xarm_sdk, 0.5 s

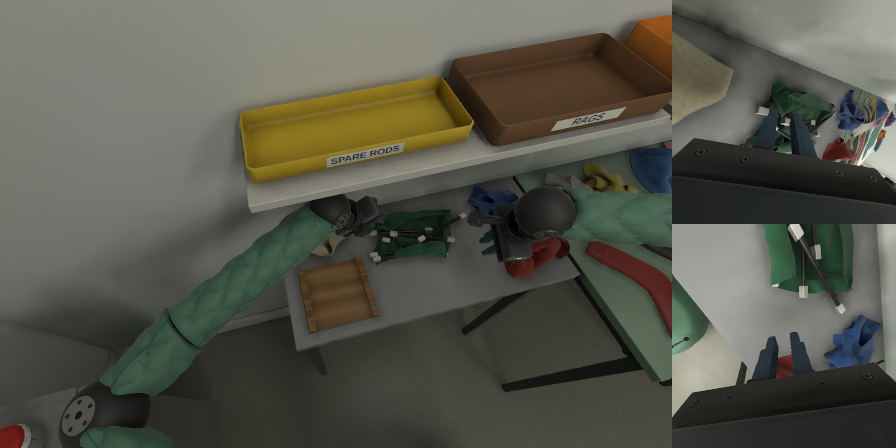R 680 -189 87, 21 0 -98, 96 -17 20, 18. L 820 39 60, 23 -59 -78, 0 -80 61, 19. Base. Camera 417 211 748, 52 -9 -85, -21 -98 -3
right.set_servo_cartesian([680.4, -189.0, 87.0, 168.2, -2.0, 80.3])
right.set_gripper_position(142)
left.set_servo_cartesian([819.8, 39.4, 59.5, 142.0, -10.4, 8.1])
left.set_gripper_position(145)
base.move(0.0, 0.0, 0.0)

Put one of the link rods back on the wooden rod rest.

right.set_servo_cartesian([695.3, -181.8, 77.9, 169.8, -1.0, 85.8])
left.set_servo_cartesian([800.3, 74.3, 78.1, 143.8, -11.1, 8.0])
left.set_gripper_position(168)
base.move(-0.1, 0.0, 0.0)
